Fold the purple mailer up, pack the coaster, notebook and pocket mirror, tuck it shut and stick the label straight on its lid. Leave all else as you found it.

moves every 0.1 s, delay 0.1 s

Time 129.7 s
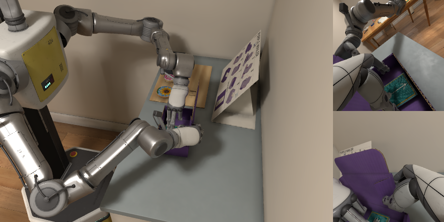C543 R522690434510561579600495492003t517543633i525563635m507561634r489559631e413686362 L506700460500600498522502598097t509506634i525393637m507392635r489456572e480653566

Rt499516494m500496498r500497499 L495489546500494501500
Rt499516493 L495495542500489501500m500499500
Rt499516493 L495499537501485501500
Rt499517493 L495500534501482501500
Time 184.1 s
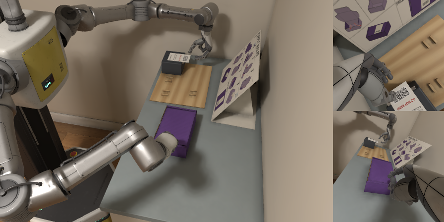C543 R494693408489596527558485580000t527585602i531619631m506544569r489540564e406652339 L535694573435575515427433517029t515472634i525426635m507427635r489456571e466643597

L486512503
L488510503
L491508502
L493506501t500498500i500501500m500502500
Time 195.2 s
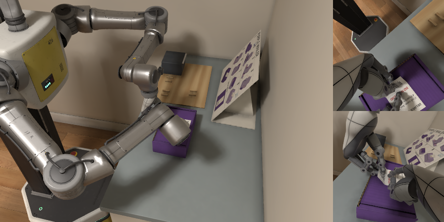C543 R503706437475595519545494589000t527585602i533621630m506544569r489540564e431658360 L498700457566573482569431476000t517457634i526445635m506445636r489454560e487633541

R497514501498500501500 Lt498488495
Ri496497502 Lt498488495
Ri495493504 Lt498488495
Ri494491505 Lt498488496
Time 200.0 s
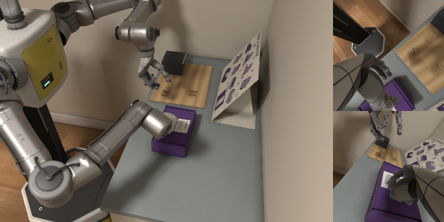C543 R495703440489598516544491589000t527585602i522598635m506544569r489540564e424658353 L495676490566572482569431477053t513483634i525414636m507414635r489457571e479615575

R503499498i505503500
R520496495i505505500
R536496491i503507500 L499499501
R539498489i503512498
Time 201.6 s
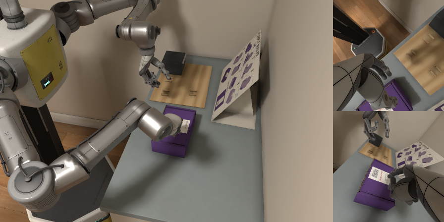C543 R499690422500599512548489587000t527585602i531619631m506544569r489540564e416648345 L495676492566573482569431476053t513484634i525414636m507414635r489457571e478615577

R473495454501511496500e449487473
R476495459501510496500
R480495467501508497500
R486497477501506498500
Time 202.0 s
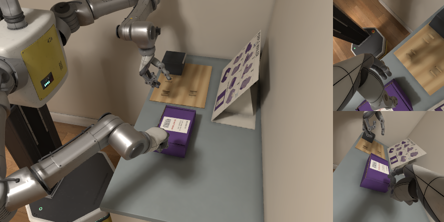C543 R489687403508599513560485579000t527585602i531619631m506544569r489540564e395643333 L495676492566573482569431476053t513484634i525414636m507414635r489457571e478615577

R491499486500504499500
R496499494
hold
hold
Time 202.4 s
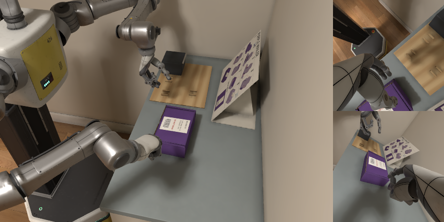C543 R485686396511598513564483575000t527585602i531619631m506544569r489540564e387640330 L495676492566573482569431476053t513484634i525414636m507414635r489457571e478615577

hold
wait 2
R499499502 L498499501
hold
hold
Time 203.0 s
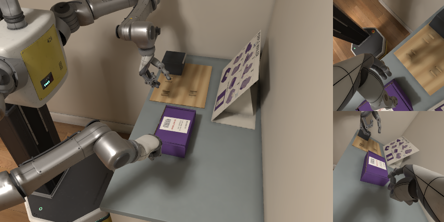C543 R485686396511599513564483575000t527585602i531619631m506544569r489540564e387640330 L495676492566573482569431476053t513484634i525414636m507414635r489457571e478615577

hold
hold
hold
hold
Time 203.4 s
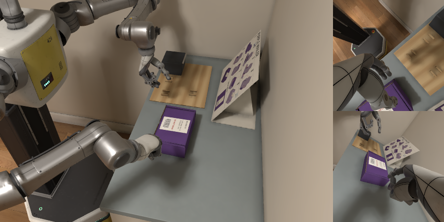C543 R485686396511599513564483575000t527585602i531619631m506544569r489540564e387640330 L495676492566573482569431476053t513484634i525414636m507414635r489457571e478615577

hold
hold
hold
hold
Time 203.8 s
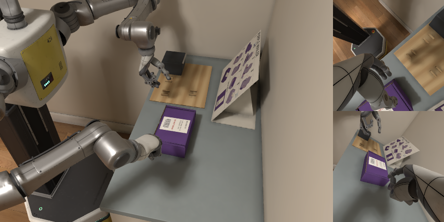C543 R485686396511599513564483575000t527585602i531619631m506544569r489540564e387640330 L495676492566573482569431476053t513484634i525414636m507414635r489457571e478615577

done
